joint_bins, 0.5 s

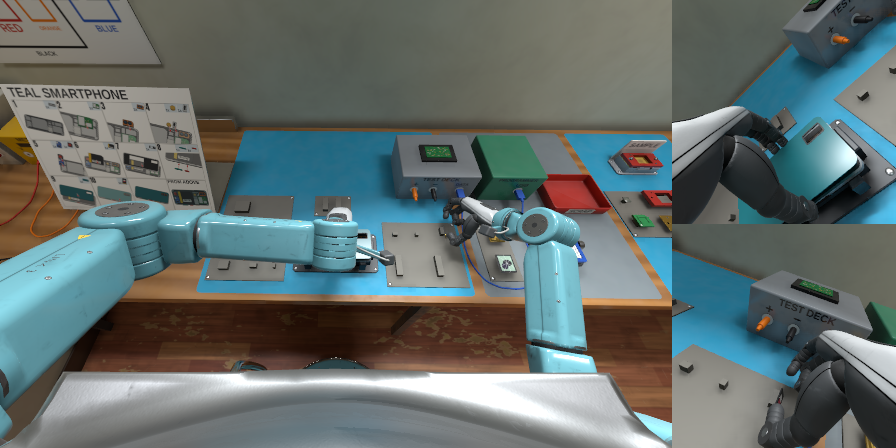R joints 8 13 12 102 39 -70 0, 476 -272 27, 1 43 -90, 100 -4 -1, 26, tips 16 19 106, 16 75 108, 7 43 74. L joints 62 13 -93 106 17 -92 94, 421 -12 56, 1 0 -100, -100 -1 -1, 72, tips 16 -2 124, 21 -88 125, 4 -89 125. Torso joints 306. Base. Head 0 58. Camera 138 0 586, 53 0 -85, 0 -100 0

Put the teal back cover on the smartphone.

128 128 128 128 128 128 128 67 128 128 128 128 128 128 128 128 128 127 124 125 122 127 128 124 151 127 129 128 128 128 128 128 128 128 128 128 128 128 128 128
